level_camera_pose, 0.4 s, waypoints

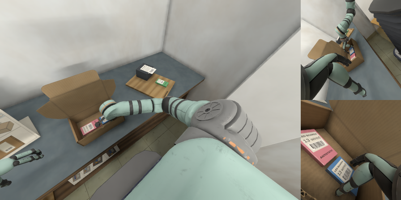R -225 569 308, 0 100 -1, -64 0 77, 78, tips 13 -6 105, 18 85 105, 3 85 106. L -390 428 25, -9 99 11, -54 4 -84, 78, tips 13 6 105, 17 -84 106, 4 -85 105. Base. Camera 591, 5 79 62, 100 -7 0
R444642327500600499436500577078t500500500i500500500m500500500 L402607256491599511446504416078t500500500i500500500m500500500 B500500500

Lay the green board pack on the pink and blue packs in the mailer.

R448622326500600499438500579078 L403607256491599511446504416078t500499500
